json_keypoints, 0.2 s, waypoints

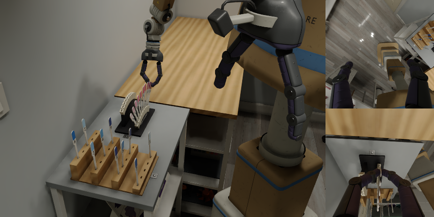R 106 -622 115, 20 25 -95, -72 70 3, 0, tips 0 -6 145, 0 9 146. L 368 178 536, 0 0 -100, 0 -100 0, 126, tips 0 75 146, 0 -74 147. Base. Camera 672 441 770, -43 -72 -54, -87 50 2
{"right": {"points": [81.8, -652.2, 228.6, 113.2, -628.8, 114.7, 98.8, -614.9, 115.4], "thumb": [0.0, -5.8, 145.5], "index": [0.0, 9.2, 146.3]}, "left": {"points": [368.2, 177.7, 656.4, 368.1, 104.8, 536.3, 368.0, 250.9, 536.5], "thumb": [0.0, 74.5, 146.0], "index": [0.0, -74.0, 146.6]}, "base": [0.0, 0.0, 0.000]}

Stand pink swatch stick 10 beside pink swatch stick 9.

{"right": {"points": [83.3, -651.2, 227.6, 116.9, -629.8, 113.7, 98.3, -611.8, 114.6], "thumb": [0.0, -10.8, 145.5], "index": [0.0, 13.2, 146.3]}, "left": {"points": [368.8, 177.5, 656.2, 368.7, 104.5, 536.2, 368.6, 250.6, 536.2]}, "base": [0.1, 0.0, 0.000]}
